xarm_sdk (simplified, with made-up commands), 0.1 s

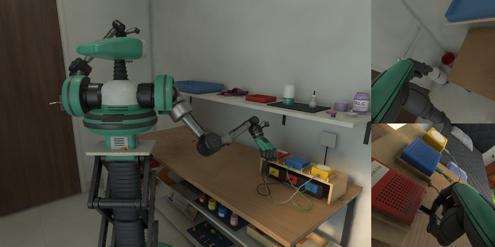R 93 -727 107, 2 -4 -100, -83 -56 0, 0, tips 16 38 106, 19 53 109, 6 45 63, -10 43 56, -22 42 51. L 482 79 626, 0 0 -100, -100 0 0, 96, tips 15 12 123, 21 -106 124, 4 -106 125, -13 -107 122, -28 -104 102. Base. Camera -1097 -320 636, 97 2 -26, 2 -100 -1
right.set_servo_cartesian([93.2, -727.3, 107.0, 179.9, -2.6, -55.8])
right.set_gripper_position(0)
right.move_thumb(15.9, 37.5, 106.4)
right.move_index(19.4, 52.8, 109.0)
right.move_middle(6.4, 44.8, 62.9)
right.move_ring(-9.9, 43.1, 55.8)
right.move_little(-21.8, 41.9, 50.7)
left.set_servo_cartesian([482.0, 79.3, 626.0, 179.9, 0.0, -90.0])
left.set_gripper_position(850)
left.move_thumb(15.0, 12.0, 123.1)
left.move_index(21.1, -105.7, 124.2)
left.move_middle(4.0, -106.2, 125.3)
left.move_ring(-12.5, -106.9, 121.5)
left.move_little(-28.1, -104.4, 102.2)
base.move(0.0, 0.0, 0.0)

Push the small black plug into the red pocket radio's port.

right.set_servo_cartesian([99.6, -734.4, 108.7, 179.9, -2.9, -55.6])
right.move_thumb(19.9, 52.5, 97.4)
right.move_index(22.4, 36.8, 98.0)
right.move_middle(6.4, 44.9, 62.9)
right.move_ring(-10.1, 43.4, 55.7)
right.move_little(-21.4, 41.9, 50.6)
left.set_servo_cartesian([484.2, 77.0, 625.2, 179.8, 0.1, -90.0])
base.move(0.1, 0.0, 0.0)
